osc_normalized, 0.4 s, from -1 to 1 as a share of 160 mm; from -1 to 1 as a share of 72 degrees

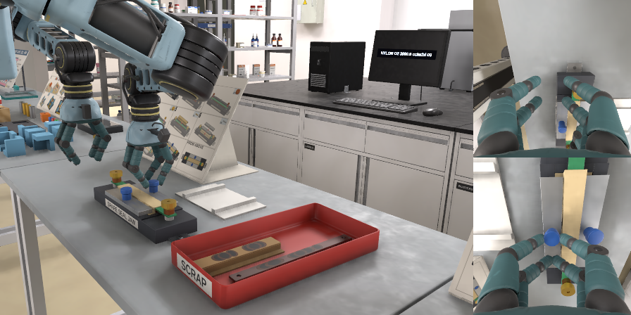R 385 18 920, 0 0 -100, -100 1 0, 18, tips 18 -17 131, 19 17 131, -19 7 127, -19 -6 127. L 293 150 960, 0 0 -100, 100 -1 0, 33, tips 19 25 131, 19 -24 131, -19 -24 131, -19 24 131. Base. Camera -53 -843 1232, 60 75 -27, 78 -62 0

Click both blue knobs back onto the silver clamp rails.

[0.000, 0.000, -0.038, 0.000, 0.000, 0.000, 0.98, -0.001, 0.090, -0.060, 0.000, -0.119, -0.112, 0.000, -0.114, -0.093, 0.000, 0.114, -0.093, 0.000, 0.000, 0.000, 0.000, 0.000, 0.000, 0.41, 0.000, 0.000, 0.000, 0.000, 0.000, 0.000, 0.000, 0.000, 0.000, 0.000, 0.000, 0.000, 0.000, 0.000, 0.000]
